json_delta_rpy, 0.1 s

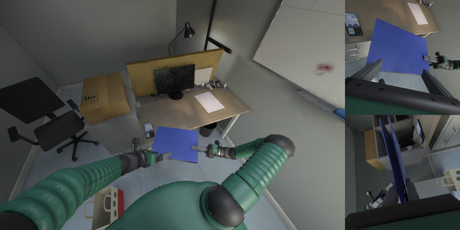R 362 -267 943, 47 88 -1, -1 -1 -100, 21. L 366 -53 1051, 29 -61 -73, -58 -72 38, 110. Base. Head -20 50. Camera 105 -30 1678, 60 -22 -77, -34 -94 0

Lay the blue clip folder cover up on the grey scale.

{"right": {"position": {"x": -6.1, "y": 4.2, "z": 2.8}, "rotation": {"roll": 0.0, "pitch": 0.1, "yaw": 1.6}, "grip": 0.00}}
